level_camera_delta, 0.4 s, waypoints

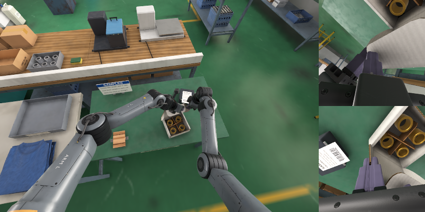R 207 762 379, -19 98 8, -39 0 -92, 2. L 151 725 350, 58 79 20, -68 33 66, 0. Base. Head 0 63. Camera 1745, 0 89 45, 100 0 0

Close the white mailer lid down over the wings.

R499501500499500499498 L501504499499500500500 B500500500 E500500
